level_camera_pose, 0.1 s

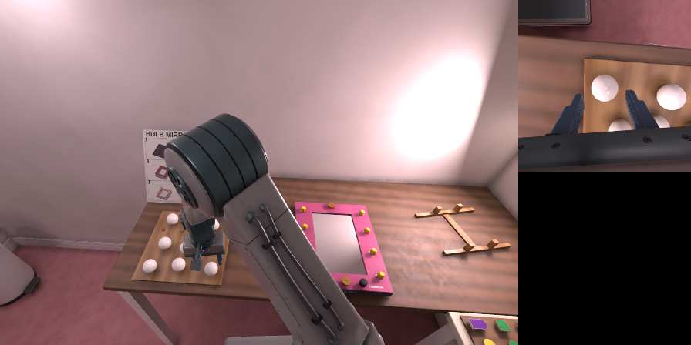R -153 705 377, 0 100 0, -99 0 -10, 55. Base. Camera 781, 0 67 75, 100 0 0
R462676344500600500401500490055 B500500500

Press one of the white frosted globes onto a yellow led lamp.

R462678344500600500401500490055
